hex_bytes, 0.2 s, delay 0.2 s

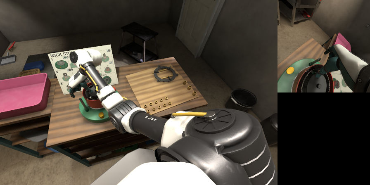R -310 552 429, -3 100 -1, -92 -3 -39, 55, tips 15 -1 125, 15 93 126, 6 44 74, -10 40 66, -22 39 59. Base. Head -39 52. Camera 775, 0 79 62, 100 0 0

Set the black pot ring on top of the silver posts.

7CF5958137F47E4A27961802856808800800800800800800800800800800800800800800800800800
